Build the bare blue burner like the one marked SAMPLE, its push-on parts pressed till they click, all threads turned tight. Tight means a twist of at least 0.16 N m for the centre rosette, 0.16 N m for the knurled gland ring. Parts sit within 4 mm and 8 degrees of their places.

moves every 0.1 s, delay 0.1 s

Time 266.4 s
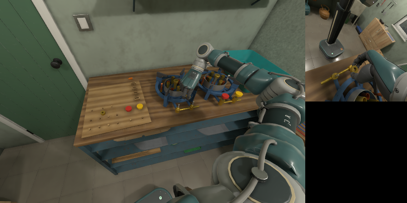C549 R554612357499600500440500420018t515529624i524562626m507562625r490542556l478541551e600562307 E472548

R521518499499491499500
R509511499500496498500
hold
hold
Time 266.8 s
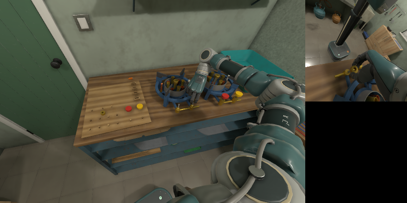C549 R562617358500600500450500414018t515529624i524562626m507562625r490542556l478541551e600563307 E472548

hold
hold
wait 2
R500501499
R500503499499499499500
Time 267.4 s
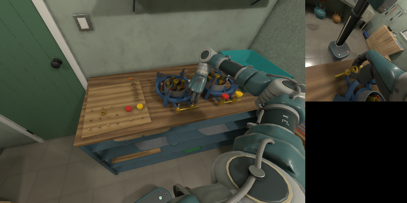C549 R563618358501600500450500414018t515529624i524562626m507562625r490542556l478541551e600563307 E472548

R500505499
R499507499500500499500
R499511498
R500513498
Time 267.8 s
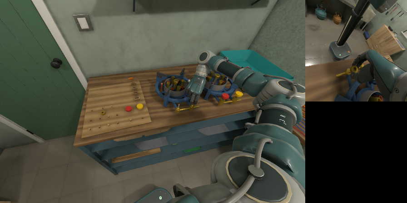C549 R563621358502600499450500413018t515529624i524562626m507562625r490542556l478541551e599564308 E472548

R500513499
R499511499
R499508498
R500505498
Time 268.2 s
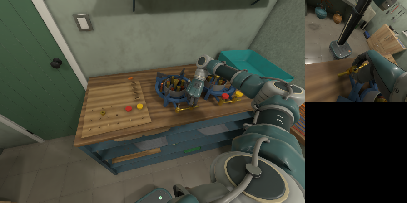C549 R563626358502600499450500413018t515529624i524562626m507562625r490542556l478541551e599566308 E472548

R500503498
R500502498
hold
hold
R500500499500507500500
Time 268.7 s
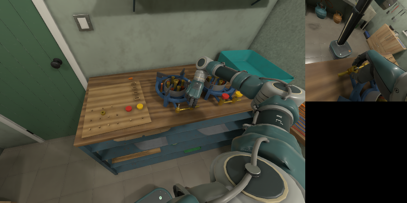C549 R563628358502600499450500413018t515529624i524562625m507562625r490542556l478541551e599566308 E472548

R500500499500515500500t504525491i497486496m499489495
R500500498501523500500
R500500498501531500500
R500500499500540500500t504524492i498486495
